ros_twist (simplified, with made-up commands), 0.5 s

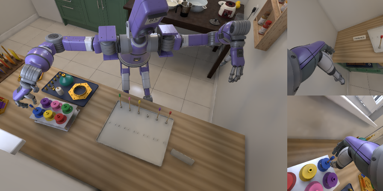R 379 -649 182, 1 0 -100, 29 -96 0, 27, tips 15 26 125, 24 68 125, 6 68 126, -10 40 66. L 413 440 354, 0 0 -100, -100 0 0, 96, tips 15 12 123, 21 -106 124, 4 -106 125, -13 -107 122. Base. Camera 904 -128 944, -55 13 -83, 15 99 5

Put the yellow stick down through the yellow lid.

right_twist: {linear: {x: 0.038, y: 0.094, z: 0.069}, angular: {x: 0.00, y: 0.00, z: 0.64}}
right_gripper: {position: 0.027}
right_thumb: {thumb_x: 0.000, thumb_y: 0.000, thumb_z: 0.000}
right_index: {index_x: 0.000, index_y: 0.000, index_z: 0.000}
right_middle: {middle_x: 0.000, middle_y: 0.000, middle_z: 0.000}
right_ring: {ring_x: 0.000, ring_y: 0.000, ring_z: 0.000}
left_twist: {linear: {x: 0.000, y: 0.000, z: 0.000}, angular: {x: 0.00, y: 0.00, z: 0.00}}
left_gripper: {position: 0.096}
left_thumb: {thumb_x: 0.000, thumb_y: 0.000, thumb_z: 0.000}
left_index: {index_x: 0.000, index_y: 0.000, index_z: 0.000}
left_middle: {middle_x: 0.000, middle_y: 0.000, middle_z: 0.000}
left_ring: {ring_x: 0.000, ring_y: 0.000, ring_z: 0.000}
cmd_vel: {linear: {x: 0.000, y: 0.000}, angular: {z: 0.000}}
